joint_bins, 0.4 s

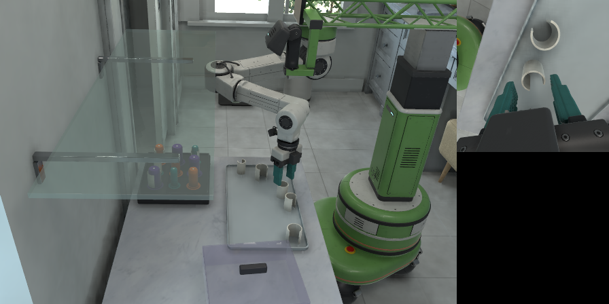R joints -13 87 -97 134 83 -86 19, 458 383 80, 0 0 -100, 78 63 0, 49. Torso joints 288. Base. Camera 679 1599 929, -2 -85 -53, -100 1 3

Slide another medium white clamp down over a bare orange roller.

129 119 114 125 112 132 127 134 128 128 128 128
